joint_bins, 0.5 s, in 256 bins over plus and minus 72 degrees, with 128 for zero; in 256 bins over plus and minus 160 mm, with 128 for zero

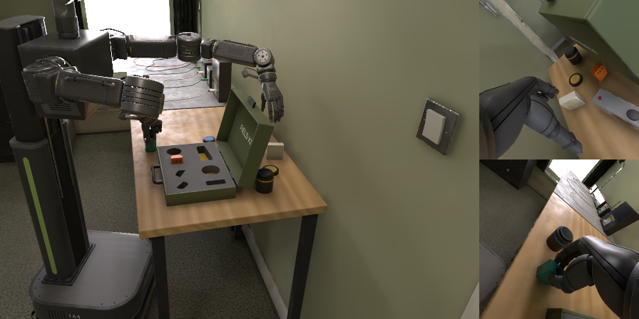R joints 95 22 -120 133 54 -33 31, 266 47 846, 0 0 -100, -10 100 0, 14, tips 13 28 104, 20 54 104, 6 54 104, -8 34 49, -18 33 44. L joints 91 19 -97 35 127 -65 -59, 686 134 942, 0 0 -100, -39 92 0, 81, tips 13 10 103, 18 -89 104, 3 -90 105, -11 -90 102, -24 -88 86. Torso joints 674. Base. Camera 655 -1183 1485, -4 87 -49, 100 7 4

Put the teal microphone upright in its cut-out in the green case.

143 139 138 136 140 120 142 0 128 128 128 128 128 128 128 128 128 128 129 127 128 129 128 128 128 128 128 128 128 128 255 128 128 128 128 128 128 128 128 128 128 128 128 128 128 128 128 128 128 128
